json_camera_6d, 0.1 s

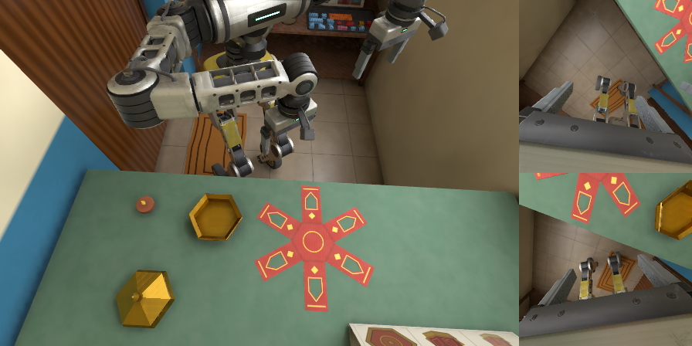R 67 -88 656, -3 46 89, -86 44 -26, 110. L 300 -280 649, -3 46 89, -86 44 -26, 110. Base. Camera 745, 3 -46 -89
{"right": {"position": [0.067, -0.088, 0.656], "rotation": [0.514, 0.769, -0.381, -0.857, 0.444, -0.260], "gripper": 0.110}, "left": {"position": [0.300, -0.280, 0.649], "rotation": [0.514, 0.767, -0.384, -0.857, 0.444, -0.261], "gripper": 0.110}, "base": [0.000, 0.000, 0.000]}

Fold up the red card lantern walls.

{"right": {"position": [0.067, -0.087, 0.656], "rotation": [0.514, 0.768, -0.382, -0.857, 0.445, -0.259], "gripper": 0.110}, "left": {"position": [0.299, -0.279, 0.648], "rotation": [0.514, 0.767, -0.383, -0.857, 0.445, -0.259], "gripper": 0.110}, "base": [0.003, 0.000, 0.103]}
